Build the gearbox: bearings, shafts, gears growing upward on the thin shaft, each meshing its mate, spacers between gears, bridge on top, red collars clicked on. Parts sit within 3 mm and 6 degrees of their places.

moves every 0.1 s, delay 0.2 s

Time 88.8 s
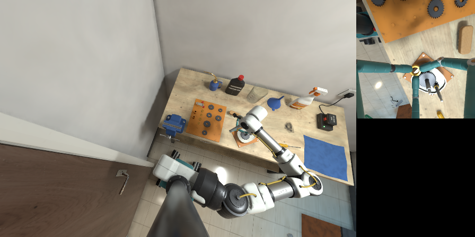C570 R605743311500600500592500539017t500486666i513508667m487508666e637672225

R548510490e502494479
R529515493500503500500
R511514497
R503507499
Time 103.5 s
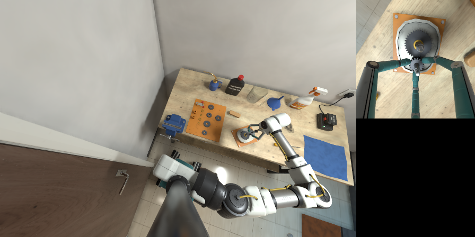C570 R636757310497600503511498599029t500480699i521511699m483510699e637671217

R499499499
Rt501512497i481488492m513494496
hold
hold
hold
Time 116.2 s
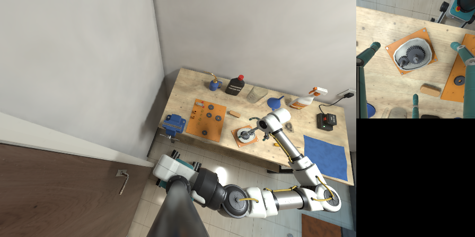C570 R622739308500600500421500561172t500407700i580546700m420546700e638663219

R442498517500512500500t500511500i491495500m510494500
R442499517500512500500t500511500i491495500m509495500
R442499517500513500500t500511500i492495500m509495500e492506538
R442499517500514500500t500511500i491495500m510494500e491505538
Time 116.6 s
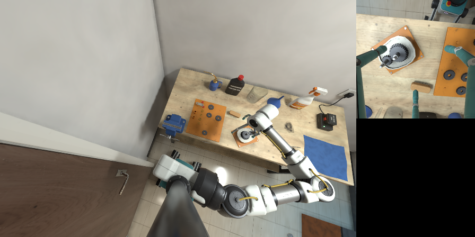C570 R605737313500600500429500570141t500423700i567539700m434538700e637666229

R442499517500514500500t500511500i491495500m510494500
R442499517500515500500t500511500i491495500m510494500
R442499517500515500500t500511500i491495500m510494500
R441499517500515500500t500511500i491495500m510494500
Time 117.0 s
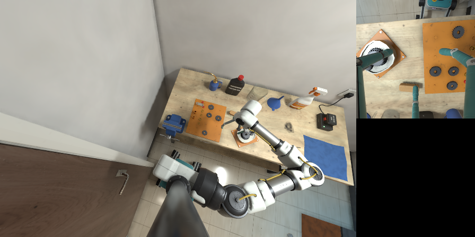C570 R586738319501600500441500581114t500438700i556533700m446531700e633668244

R442501517500515501500t500511500i491494500m510494500
R443505516500515501500t500512498i491494499m510494498
R444511516500515501500t500512488i490494499m510494488e476512538
R445516516501515500500t500512477i490494488m510494478
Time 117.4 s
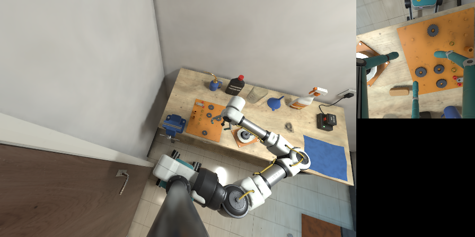C570 R567738325500600500456501590086t500452700i545526700m458524700e626672259

R448524515501515500500t500512471i490494479m511494471
R453531513501514500500t500511480i490494471m509495480
R460540511500513500500t500504491i491495479m503499490
R467546509500512500500t500502498i497499489m502499498
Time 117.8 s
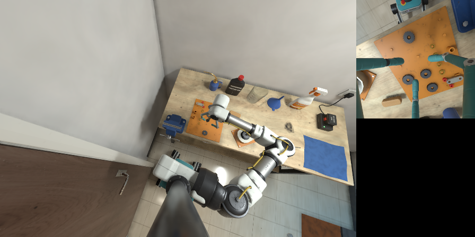C570 R549744330500600500473500596050t500470672i530517683m474515672e616678271

R476552506500512500500t500502500i498499498m502499500
R483553504501511500500t500501500i498499500m501499500
R490548502501508500500t500503498i494497498m504498498
R494539501501505500500t500501500i499500500m501499500e494518495
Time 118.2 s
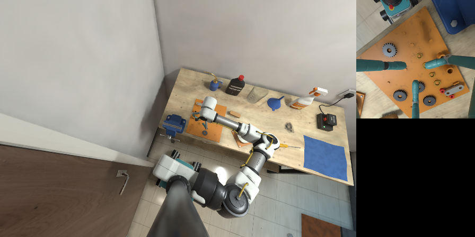C570 R539760333500600499487501599040t500474667i524514668m478513668e608688275

R497524500t500504499i497498499m504497499
Rt500500501i501500501m499500501
hold
hold
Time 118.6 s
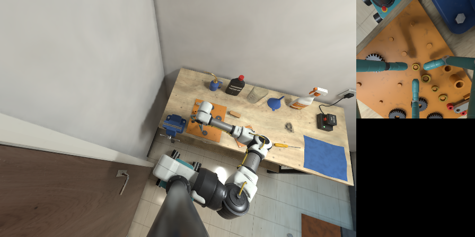C570 R537773333500600499493501600033t500477666i520512667m480511667e606693274

hold
R499506500t500502500i498499500m503499500
R500511500t500504500i496498500m504498500
R500511500t500504500m504498500
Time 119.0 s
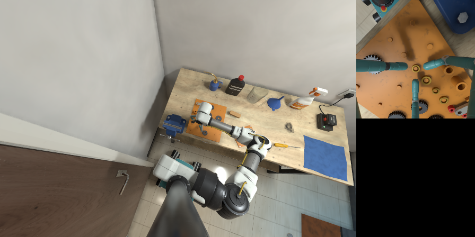C570 R537774334500600500493500600035t500476667i521512667m479512667e606693274

Rt500504500i496498500m504498500
Rt500504500i496498500m504498500
R498500499t500504500i496498500m504498500
Rt500504500i496497500m504497500
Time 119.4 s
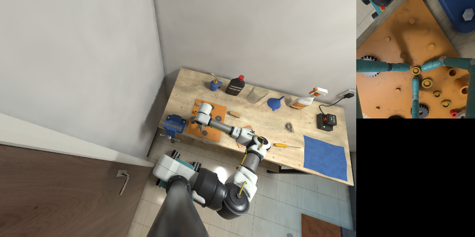C570 R538776334500600500493500600023t500482667i516509667m485509667e606695274

Rt500504500i496497500m504497500
Rt500504500i496497500m504498500
Rt500500501i499500500m501500500
Rt500502499i497499498m503499498
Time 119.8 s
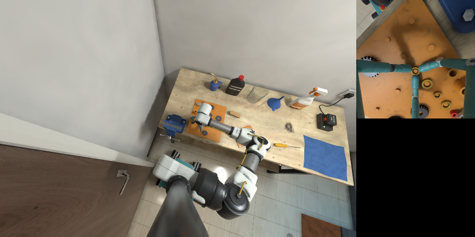C570 R537777334500600500493500600014t500486668i512506668m488506668e606695274

Rt500503498i495498497m505497497
R499499500
R499497500t500503498i496497498
R499496499t500503499i495497498m505497498
R499494499
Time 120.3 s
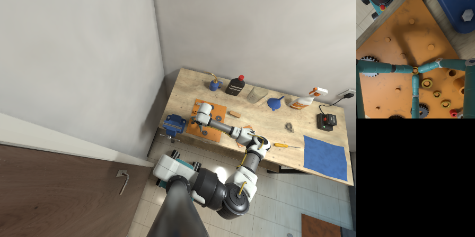C570 R537776334500600500493500600012t500488666i510507667m490506667e606695274

R499488499m505497497
R500481499
R502466499500501500500
R506454499500502500500
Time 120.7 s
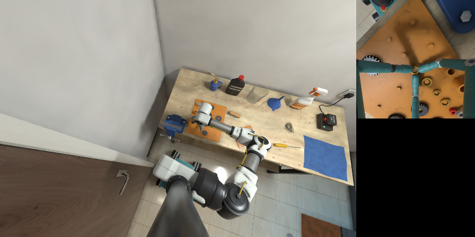C570 R538773333500600500493500600011t500487667i510507667m490506667e607694274

R515444496500503500500
R526443493500504500500e525469489
R539449489500504500500e532468479
R549457487500504500500
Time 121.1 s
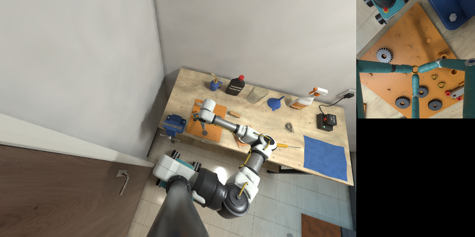C570 R542757332500600500496500600011t500487667i510507667m490506667e612686273

R556469485499505500500
R561477485499505500500
R564487484499506499500
R565492484500506499500
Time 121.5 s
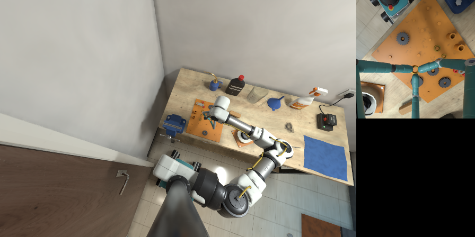C570 R560745328500600500502500600011t500487667i510507667m490506667e623677262

R565496483500506499500
R565498483500505500500t500504497i495496497m504497498
R565499483499505500500
R565499484499505500500e515488457
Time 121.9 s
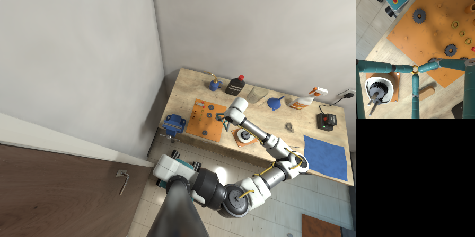C570 R583743323500600500508500600011t500487667i510507667m490506667e632674246

R565499484500506499500e513487458
R565499483500506499500
R565499483500505499500
R565499483500505499500
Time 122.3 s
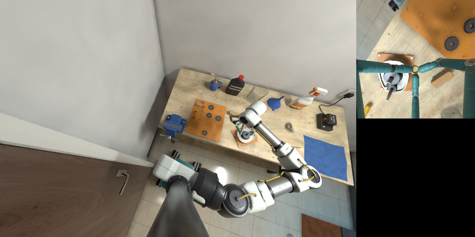C570 R605743318500600500515500599011t500487666i510506667m490506667e636670232

R565500483500504499500
R561502484500504499500
R546509488
R528516493
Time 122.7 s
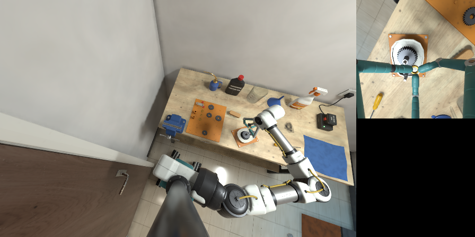C570 R628743312500600500520500598011t500487666i510506667m490505667e638668221

R512514497
R502508499
hold
hold
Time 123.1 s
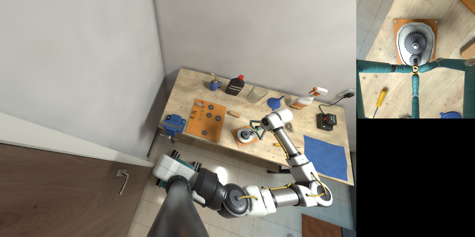C570 R635748311500600500521500598011t500487666i510506667m490505667e637669219

hold
hold
R500503501499500501500
R501507502497500502500
R501511503496500502500
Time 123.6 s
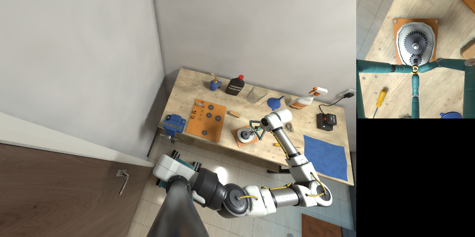C570 R635748311500600499521500598011t500487666i510506667m490505667e638669220

R500513502
R499513501e499503506
R499514499499500500500e499503502
R499518499e499504502
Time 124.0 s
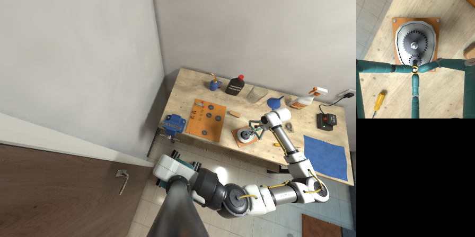C570 R636753311498600496521505598011t500487666i510506667m490505667e637671223

R498524499500500500500
R498523499
R498518499
R499510499
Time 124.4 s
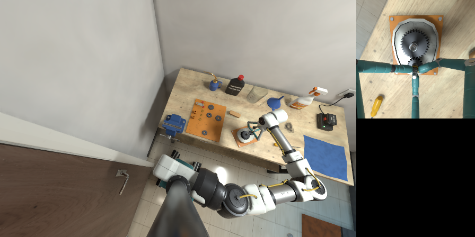C570 R636760311498600495521505598012t500487666i510506667m490506667e637673224

hold
hold
hold
hold
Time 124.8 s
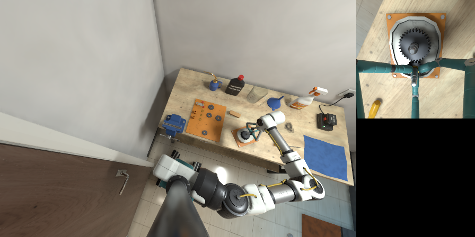C570 R636763311498600496521505598012t500487666i511506667m490505667e637674224

hold
Rt500504499i494497497m504498499
R498499500t500502499i497498498m502499499
R498497499t500499500i500499500m500499500
R498488499i501500500m499500500
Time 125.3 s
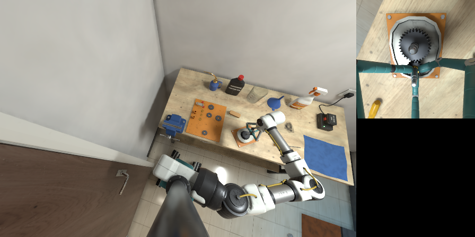C570 R636763311498600496521505598012t500487666i511506667m490506667e637674224

R497476498t500498500i502501500m498501500
R492460500t500498500i503502500m497502500
R484452504500501500500t500493501i507504500m493505500
R466461511500503500500t500487501i511507500m489507500
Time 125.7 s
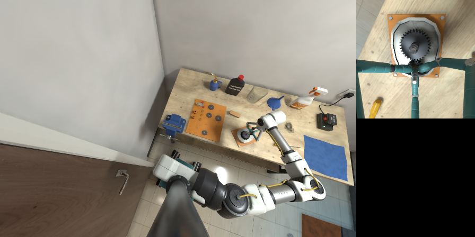C570 R635758311498600496521505598015t500486666i512506667m488506667e637672223

R449477517500506500500t500490501e498498519
R436491521500508500500e496503526
R431496523500510499500t500499500
R431498523500511499500
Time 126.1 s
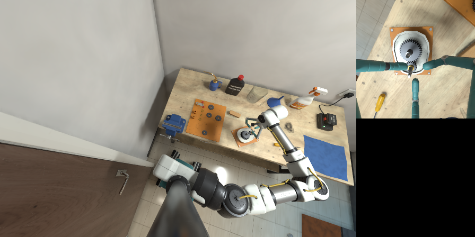C570 R624747315498600496525504597039t500474667i523513667m477513667e636670228

R431499522500512499500
R431499522501513500500
R431499522501513500500
R431499522501514500500e483510540
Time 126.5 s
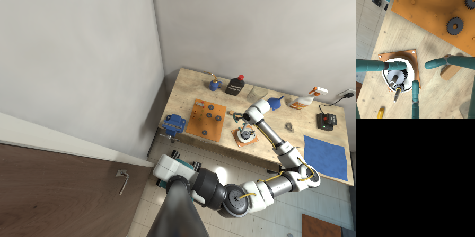C570 R601747323499600496538504593041t500473667i524513667m477513667e633674241

R432499522501514500500e480509542
R432500523501514500500e476510544
R432502523501513499500e473512544
R432508522501513499500e469514544
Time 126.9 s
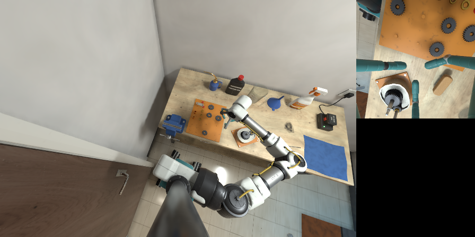C570 R578747330499600497552503585041t500473667i524513667m477513667e626677256

R434514521501513499500
R437523520501512500500
R443533518501511500500
R453545514501510500500
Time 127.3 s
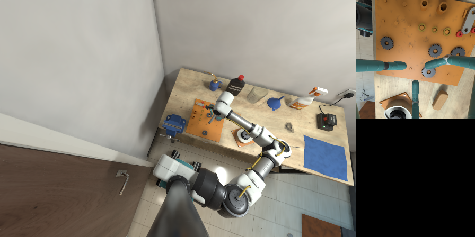C570 R556750338500600498565502576041t500473667i524513667m477513667e614683271

R465551511502509499500
R479548506502507499500
R489537502
R496522500501502500500
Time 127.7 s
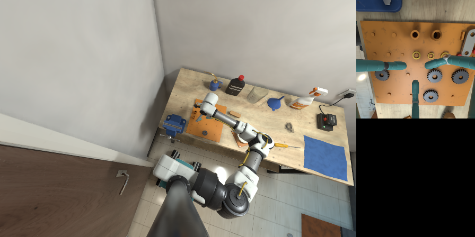C570 R542765342500600499573501568041t500473667i524513667m477513667e604693277

hold
hold
hold
hold
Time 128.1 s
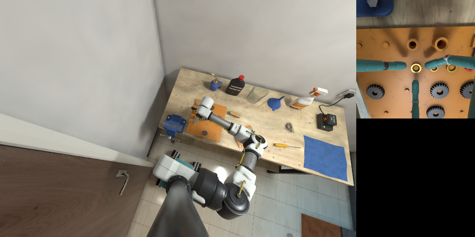C570 R540773343500600500575500566041t500473667i524513667m477513667e603696276

R499506500t500504500i496498500m504498500
R500511500e500502499
R500512500t500504500i496498500m504498500
Rt500504500i496498500m504498500
R499501500t500504501i496498501m504498501
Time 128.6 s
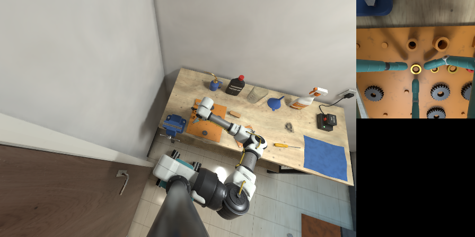C570 R540776343500600500575500566034t500477667i520512667m480511667e602696276

Rt500504501i496498501m504498501
Rt500505500i496497500m504498500
Rt500505500i495497500m505497500
Rt500505500i495497500m505497500
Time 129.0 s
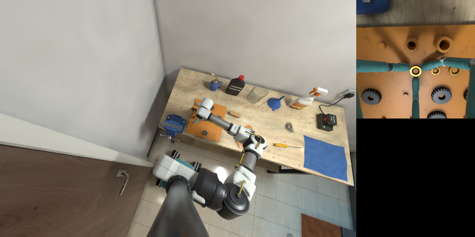C570 R540776343500600500575500566023t500482668i516509668m485509668e602697276

Rt500501499i498499499m502499499
Rt500503497i495497496m505497496
hold
hold
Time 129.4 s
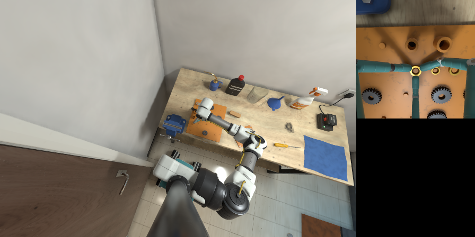C570 R541776343500600500575500566019t500484668i514508668m486508668e602696276

Rt500502499
R499499499t500503499
R499497499
R499496499
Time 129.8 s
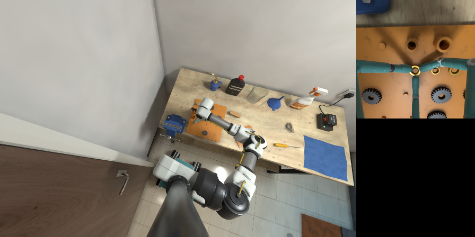C570 R541776343500600500575500566017t500485666i513507667m487508667e602696276

R499493500
R498489500
R499481500
R501467498500501500500
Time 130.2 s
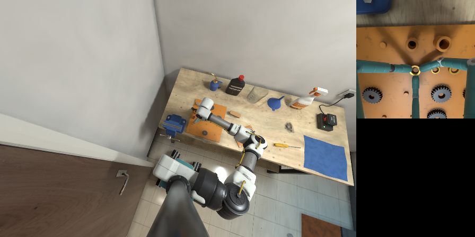C570 R541775343500600500575500566017t500485666i513507667m487508667e603696276

R506453496500503500500
R515444492500505500500e520474495
R525442488500506500500e527470489
R538448482499507500500
